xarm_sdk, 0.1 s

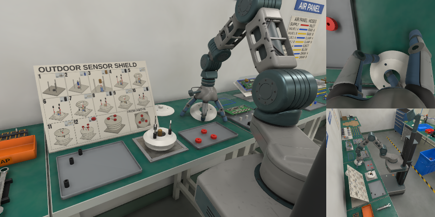R 573 -98 16, -1 0 -100, 84 -54 -1, 15, tips 0 -17 154, 103 0 154, 0 17 155, -103 0 154. Base. Camera -136 396 411, 85 -34 -40, -35 -94 5
arm.set_servo_cartesian([572.6, -98.4, 16.3, -179.6, 0.2, 57.5])
arm.set_gripper_position(81)
arm.move_thumb(0.0, -17.3, 154.4)
arm.move_index(102.5, 0.0, 153.8)
arm.move_middle(0.0, 17.1, 154.7)
arm.move_ring(-102.5, 0.0, 153.8)
base.move(0.0, 0.0, 0.0)

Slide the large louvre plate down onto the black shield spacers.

arm.set_servo_cartesian([572.5, -97.5, 39.9, -179.9, 0.2, 57.5])
arm.set_gripper_position(2)
arm.move_thumb(0.0, -7.6, 149.9)
arm.move_index(100.5, 0.0, 154.2)
arm.move_middle(0.0, 0.7, 146.1)
arm.move_ring(-100.5, 0.0, 154.2)
